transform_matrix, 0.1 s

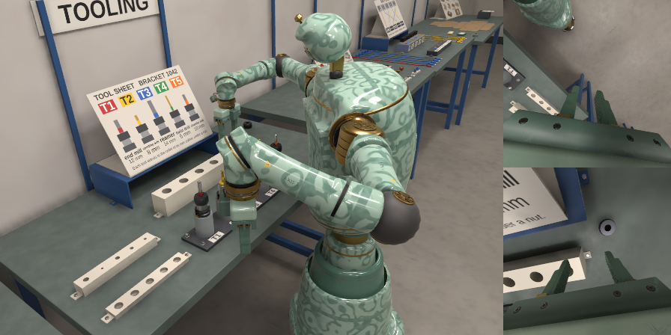R 411 -367 939, 1 1 -100, -62 -78 -1, 64. L 368 456 1064, 0 0 -100, 0 100 0, 30. Base. Camera 367 1116 1602, -2 -88 -48, -100 5 -4
right matrix: 0.781 -0.624 0.008 0.411 -0.624 -0.781 0.008 -0.367 0.002 -0.011 -1.000 0.939; gripper: 0.064
left matrix: -1.000 0.004 0.003 0.368 0.004 1.000 -0.001 0.456 -0.003 -0.001 -1.000 1.064; gripper: 0.030
base: 0.000 0.000 0.000

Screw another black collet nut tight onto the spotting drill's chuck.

right matrix: 0.865 -0.502 0.015 0.403 -0.502 -0.865 0.000 -0.409 0.013 -0.007 -1.000 0.913
left matrix: -1.000 0.004 0.003 0.368 0.004 1.000 0.000 0.456 -0.003 0.000 -1.000 1.064
